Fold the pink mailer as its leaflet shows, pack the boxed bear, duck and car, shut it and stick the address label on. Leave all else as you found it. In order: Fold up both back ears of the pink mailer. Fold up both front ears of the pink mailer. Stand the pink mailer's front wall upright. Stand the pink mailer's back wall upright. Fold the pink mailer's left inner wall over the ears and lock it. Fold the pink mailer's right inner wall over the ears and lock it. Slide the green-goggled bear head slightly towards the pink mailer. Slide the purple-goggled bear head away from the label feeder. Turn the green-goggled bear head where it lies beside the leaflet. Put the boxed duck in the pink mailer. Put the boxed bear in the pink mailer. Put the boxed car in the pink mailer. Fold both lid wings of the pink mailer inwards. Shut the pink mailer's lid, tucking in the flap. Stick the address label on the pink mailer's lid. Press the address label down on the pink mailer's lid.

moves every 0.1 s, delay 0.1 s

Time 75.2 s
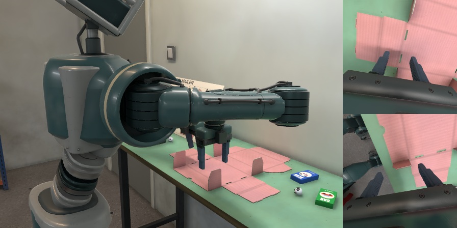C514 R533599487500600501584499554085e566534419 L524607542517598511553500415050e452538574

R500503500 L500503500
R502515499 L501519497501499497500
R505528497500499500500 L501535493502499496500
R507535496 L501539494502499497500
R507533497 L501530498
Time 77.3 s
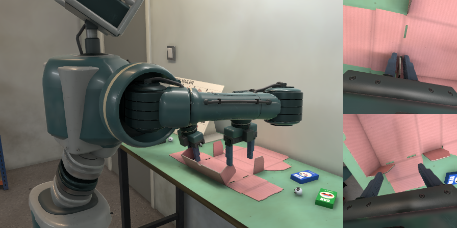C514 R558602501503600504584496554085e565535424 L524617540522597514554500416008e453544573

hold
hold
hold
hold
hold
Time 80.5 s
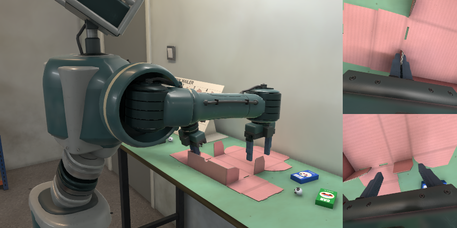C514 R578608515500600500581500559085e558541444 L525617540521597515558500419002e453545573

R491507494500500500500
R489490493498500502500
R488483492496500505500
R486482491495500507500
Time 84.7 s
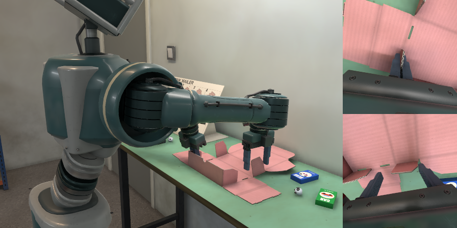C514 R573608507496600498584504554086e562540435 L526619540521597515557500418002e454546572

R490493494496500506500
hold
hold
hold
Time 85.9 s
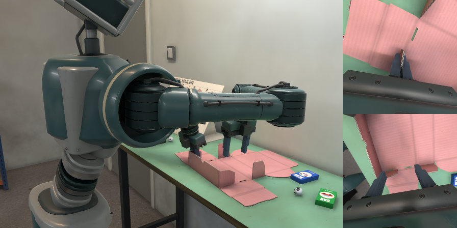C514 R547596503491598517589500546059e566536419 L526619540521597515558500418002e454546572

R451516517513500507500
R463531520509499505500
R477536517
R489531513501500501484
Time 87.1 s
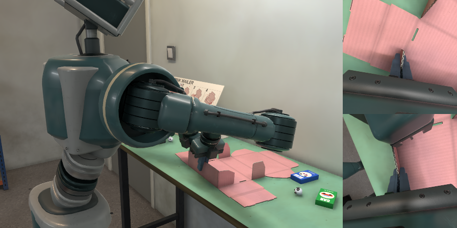C514 R525614513482593533589501545002e562551425 L526619540522596516558500418002e454545572

L499497501
L501478501
L505459502500501500500
R500504499500497501500 L505454504499511505500e501474503
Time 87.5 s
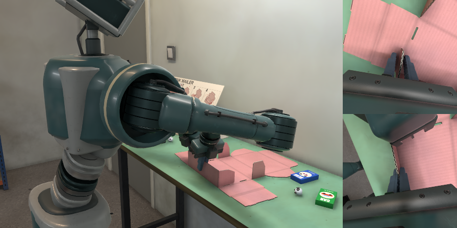C514 R525614513484593534589499546002e562551426 L526613541521597515558500419022e453542573

R500503498500495501500 L505459505499522510540e504473501
R499503498500494501500e501497500 L508474506499528510540e506481497
R499503498500494501500 L510489506500530507540e507492497
R499504498499494500500 L513497508500531505540e508497496
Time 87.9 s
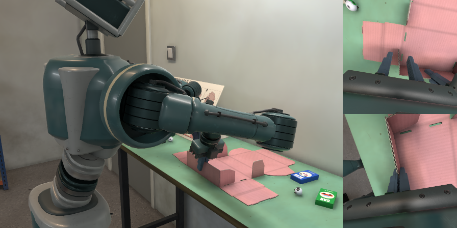C514 R525614513481593533586499551002e562550426 L528599543513599508530504405045e455534573

R499504497499494500500 L515501509500532504536e510498495
R499504497499494501500 L517501509500531504500e511499494
R499504497499494501500 L516501510501531504500
R499506498 L517501510501531504500
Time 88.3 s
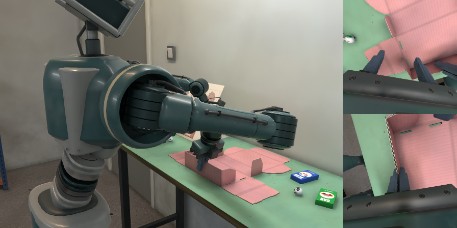C514 R524614512479592532582499557002e563550425 L534598547509600503485505401081e460534571

R499508498 L516502511501531504500
R500511498 L517502511500531504500
R500513498 L516502511500531504500
L517502511500532504500
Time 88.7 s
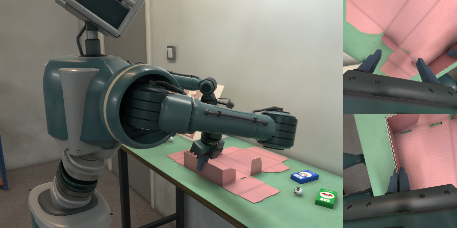C514 R524614512479592532581499559002e563550426 L541599551504600500444503418085e467535566

L516501510501529503500e516498487
L510501507501519502500
hold
R500514498
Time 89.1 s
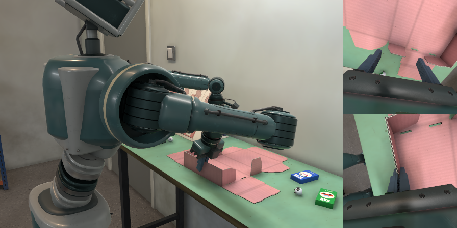C514 R524614512479592532581499559002e562550426 L546599554500600500419500441085e472535563

L501501501500500500500
hold
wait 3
L502502501
L502502502
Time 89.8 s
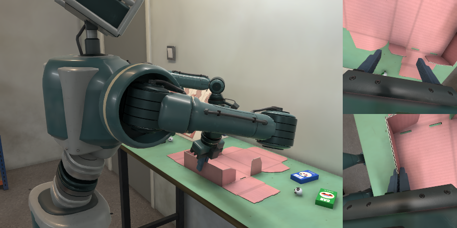C514 R524614512479592532581499559002e562550426 L546599554500600501419501441085e472535563

hold
hold
hold
L501516502500501500500
L500530503500502500500
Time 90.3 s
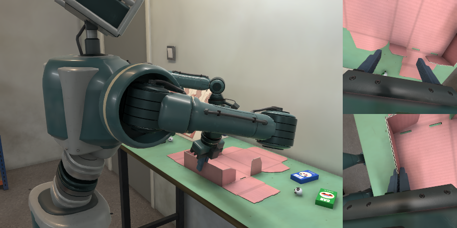C514 R524614512479592532581499559002e562550426 L546599555500600501419501441085e472536563

L499538504500502501500
L499534504500502500500
L495520500
L489502496499500501500
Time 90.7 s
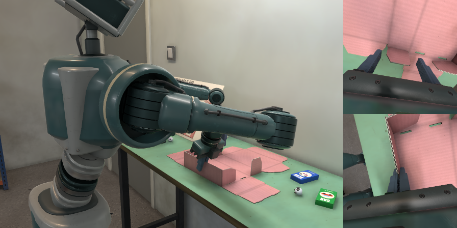C514 R524614512479592532581499559002e562550426 L545613556500600501417500444085e471543562

L488488493498500503500
L488483493497500505500e496488505
L486483490495501507500
L484486489495500508500
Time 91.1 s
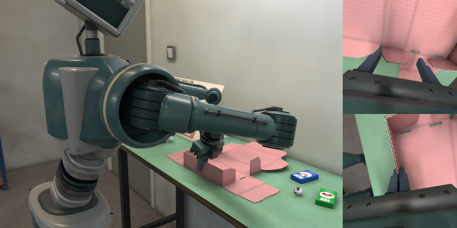C514 R524614512478592531580499560002e562550426 L540608553497600498418496444086e469539565

L488493491496500507500
hold
hold
hold
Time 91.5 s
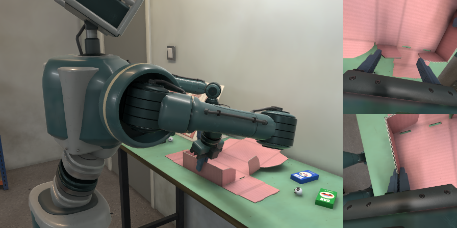C514 R524614512477592531580499560002e562550426 L538603551492600495418491444086e469537565

L507511503501499498500
L516517508503498495500
L515524508503498495500
L509527506502499496500
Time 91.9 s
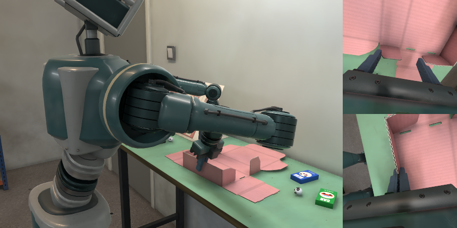C514 R524614512478592531580499560002e562550426 L541607553497600499419497442085e470540564

L499518501
L491504496
L488493493498500503500
L487488492496500506500
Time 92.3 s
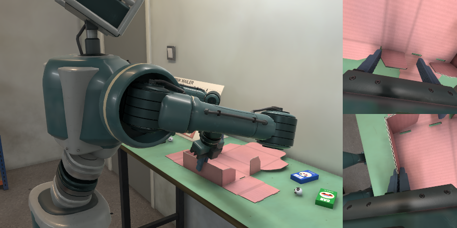C514 R523614512477592531579499561002e562550426 L541612553501600501419501441086e467541565

L486487490495500509500e499490501
L484488489494501510500
L482491487493501510500
L482495487494500509500
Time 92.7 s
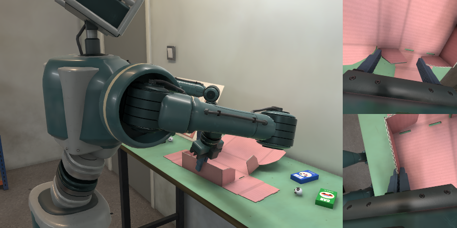C514 R523614512477592530579500561002e562550426 L536605550492600495419491442086e467538566

L487500491496500506500
hold
hold
hold
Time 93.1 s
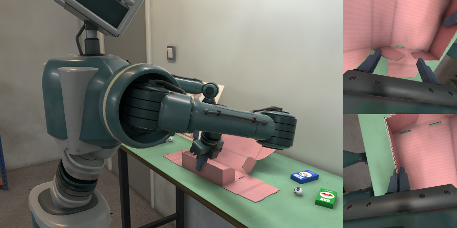C514 R523614512477592530579500561002e562550426 L533603548489599492420486442086e466537567

L489506494498499504500
L482507490498498504500
L479509489
L481512489498499503500
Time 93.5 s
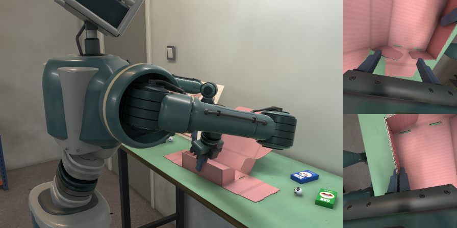C514 R523614512477592531579499561002e562550426 L529602545489599492421486441085e463537569

L483515490500499500500
L484517491502500497500
L486517493504500495500
L489516496505500494488
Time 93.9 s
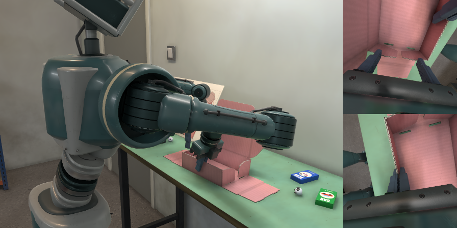C514 R523614512477592531579499561002e562550426 L524604541496600496420494440085e457537572

L494513499503499497500
hold
L499512502500500501500
hold
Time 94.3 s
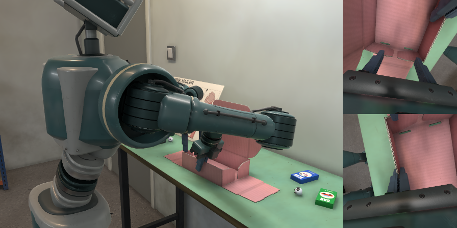C514 R523614512476592530579500561002e562550426 L522605540500600500420500439073e455537573

hold
hold
R503508499 L500513504501500500495
R503503499499503499522 L500514505
R503502499 L501516506
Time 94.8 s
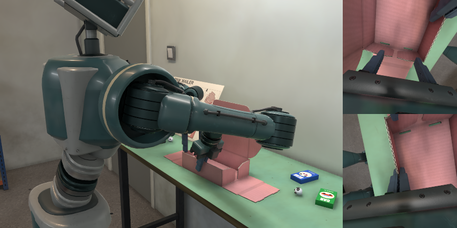C514 R523614512477592530579500561002e562550426 L522605539500600499420499440069e455537573

R503499499 L501516507
R505488498 L500516506501500500500
R507478495
R508473492
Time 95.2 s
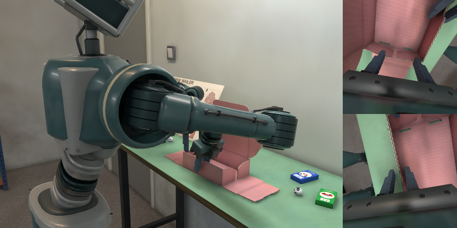C514 R525611511478593530581499559024e563547424 L522605540500600499420500440068e455538573

R509473491500502501500
R513475491500512501500
R517479490500524500510
R517487492500530500500e502488486
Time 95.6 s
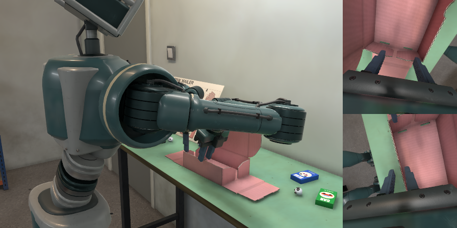C514 R529600506482593533587500550024e565542417 L522605540500600499420500440068e455538573

R515495495500531500500
R514500496500530501500
R515501496500531501500
R516501495500531501500
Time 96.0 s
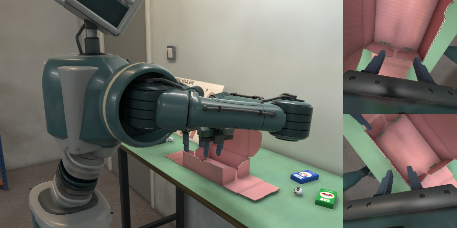C514 R535597504497592538600500508034e566541413 L522605541500600499420499440068e455537573

R515501495499531500500
R515501494499531500500
R515501495500530500500e500500504
R514502495500530500500e500500506
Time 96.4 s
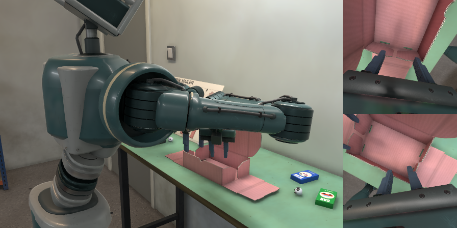C514 R541597501514593535593500463034e566541414 L522605541500600499420499440068e455537573

R514503495500530500500e499503509
R517509494500531501500e499505507
R520516494500529501500e498509506
R517522498500518500500
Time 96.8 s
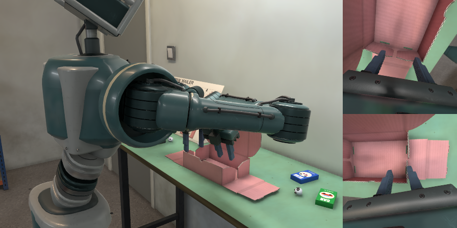C514 R548599499528593526568500427034e565543417 L522605541500600499420499440068e455537573

R512525503500507500492
R509526506
R508525506
R508526506
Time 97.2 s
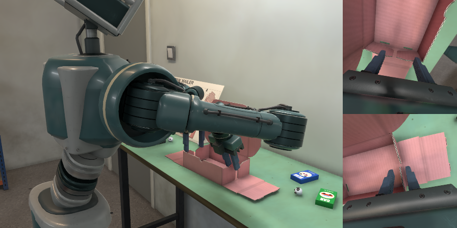C514 R552609500530593523560500420026e564549418 L522605541500600499420499440068e455537573

R507524506
R505515504
R503506502499499500474
hold
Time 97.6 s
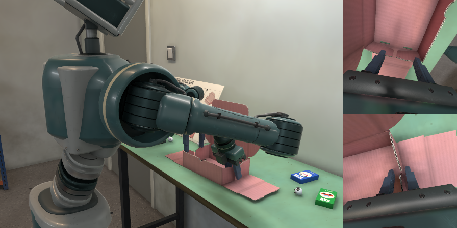C514 R554616501530593523560500420026e563552419 L522605541500600499420499440068e455537573

R501501501500500500500
hold
hold
hold
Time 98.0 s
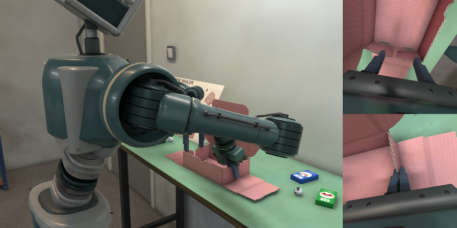C514 R555616501530593523561500420002e563552419 L522605541500600499420499440068e455537573

hold
hold
R500501503500500500510
hold
hold
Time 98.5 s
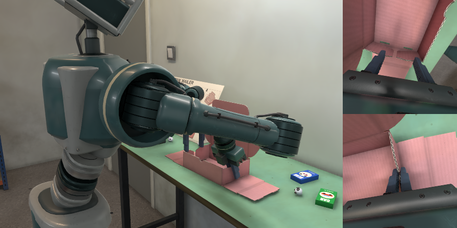C514 R554616501531592523561499421012e563552419 L522605541500600499420500440068e455537573

hold
R502500501500501501500
R504499503500502501500
R504499503500502500488
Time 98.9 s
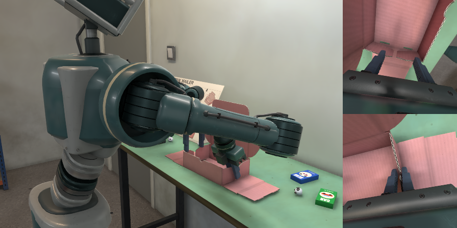C514 R555616501530593522560500420012e563552419 L522605541500600499420500440068e455537573

R503500503
hold
hold
hold
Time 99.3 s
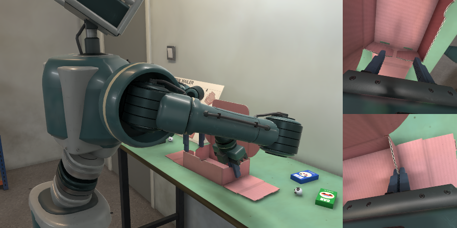C514 R556615502531592522559499420002e563552419 L522605541500600499420500440068e455537573

hold
R500506502 L504503502
R500510502 L506490503501499500500
R500509501 L498484509501492499500e494487504
Re500499503 L487484516501483499460e482488509
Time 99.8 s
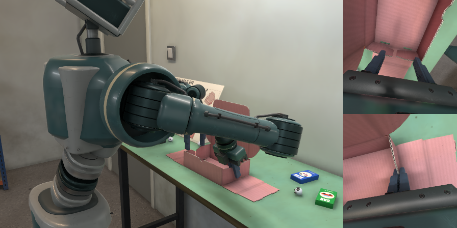C514 R556616502531592523559500419002e563552419 L523602543500600500423500436068e455535573

L484492517500474500460e478495510
L488497515500468500460e483500507
L490501514500466500460e485500506
L490501515500466500460e487498505
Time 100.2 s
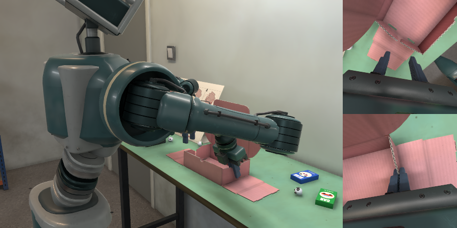C514 R556616502531592523559500419002e563551420 L517600549500600500456500410038e447534576

L489501516500466501463
L489500515500466500500
L489501515500466500500
L489502516500465500500
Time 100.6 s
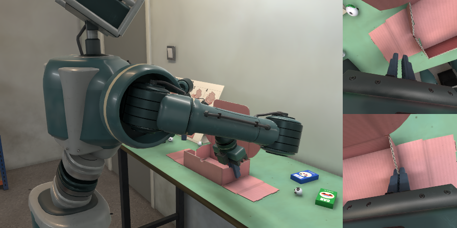C514 R556616502531592523559500419002e563551420 L512600555500600500505500400002e441534578

L490503515500466500500
L490504515500466500500
L488509520500471500500
L485514526500478501500e482503503
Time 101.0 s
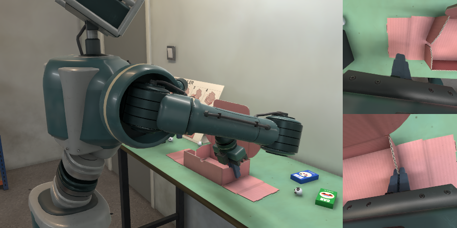C514 R556616502531592523559500419002e563551420 L507601562500600500550500413000e434535580

L484521527499488501500e481503503
L487523524500496500500
L493516515
hold
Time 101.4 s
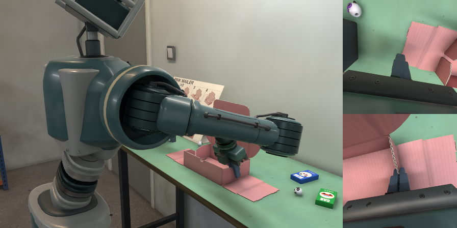C514 R556616502531592523559500419002e563552419 L501609571500600500559500419000e429537580

L500501501
hold
L501503501
R499511499 L505516505500501500500
R499513499 L507529509
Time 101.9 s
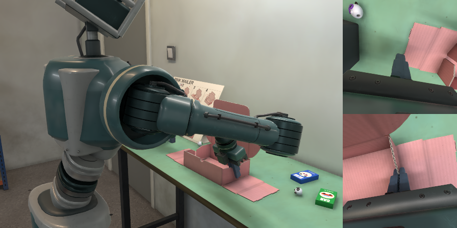C514 R556616502531592523559500419002e563552420 L501610572500600500559500419000e429538580

L505532506
R499514499 L503525502500501500500
L502514500
L501506500
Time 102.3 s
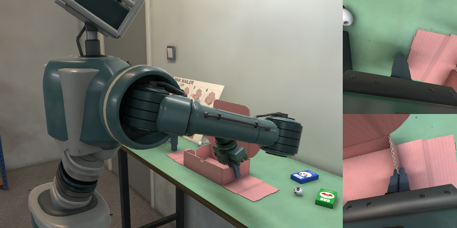C514 R556616502531592523559500419002e563552420 L503620574500600500558500418000e432542579

hold
hold
L505505496501500501500
L508502492502500502500
L510496490498501499500
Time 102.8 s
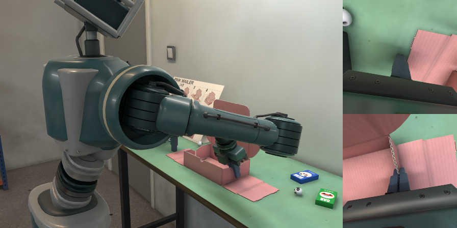C514 R556616503531592523559500419002e563552420 L503620573499600502558502418000e434542579

L508490492492501495500
L506485493487500491500
L508484489484500489500
L511486485483500489500
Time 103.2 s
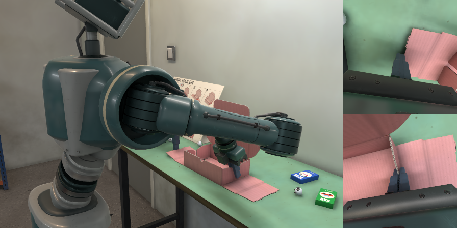C514 R556616503531592523559500419002e563552420 L505616571506599491557489419000e428542580

L513489482484501489500e490500501
L511495484489501493500e496502500
Le501501500
hold
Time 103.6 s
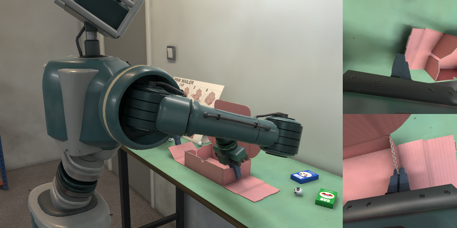C514 R556616502531592523559500419002e563552419 L508611568518595475555470422000e425542580

hold
hold
hold
L501501498499500499500
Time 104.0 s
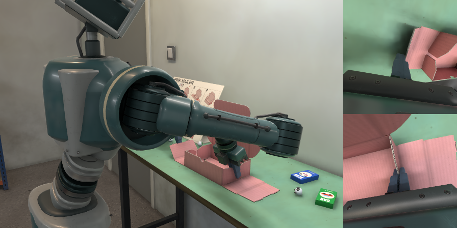C514 R556616502531592523559500419002e563552419 L509612566518595474554468422000e426542580

L504499495497500498500
L507497490495500497512
L510498486496500498500
L512501483498500500526
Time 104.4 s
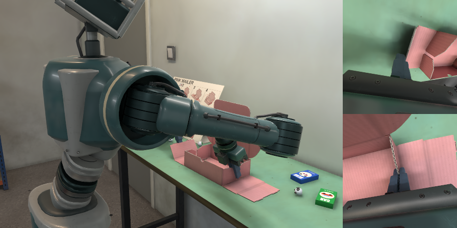C514 R556616502531592523559500419002e563552419 L510611564521593470553464424004e426543580

L512507483502500502500
L511514484505500503523
L509520488509500506500
L508521489511500508500
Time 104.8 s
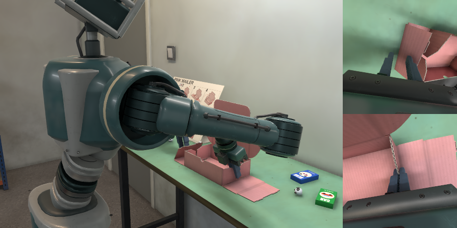C514 R556616502531592523559500419002e563552419 L515614557519595474554468422039e434544579

L509515489508500506500
L509507488502500501500
L508497490493499492500
L504490494485499485504
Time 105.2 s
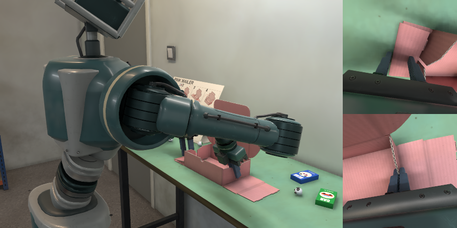C514 R556616502531592523559500419002e563552420 L518619553513598482556478420041e438545578

L504484494481498480500
L506481493480497478511
L504482497482495479500e463506501
L503483499485493480500
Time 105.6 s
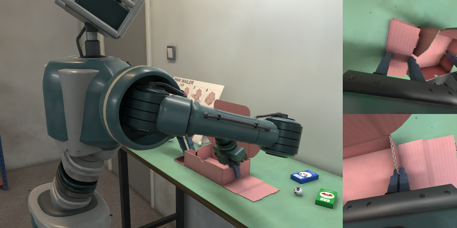C514 R556616503531592523559500419002e563552420 L519612551540583460547444432041e423549579

L503489499491495487500
hold
hold
hold
